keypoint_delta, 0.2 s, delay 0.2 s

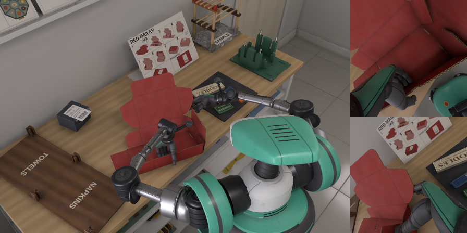R 79 1227 1254, -81 40 -42, -28 38 88, 96, tips 16 -11 122, 21 102 125, 4 107 126, -12 107 122, -28 105 102. L -10 1304 999, 22 85 -48, 34 -53 -78, 33, tips 15 -20 124, 21 -68 125, 4 -68 124, -12 -65 121, -28 -67 110. Base. Camera 1330, 0 71 70, 100 0 0

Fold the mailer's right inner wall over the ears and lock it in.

R499489452488520518499494530t502505502i501505499m500498500r500499500l500498501 L500506499502495494500501500t500498500i500498500m500498501r500500500l500500500 B500500500
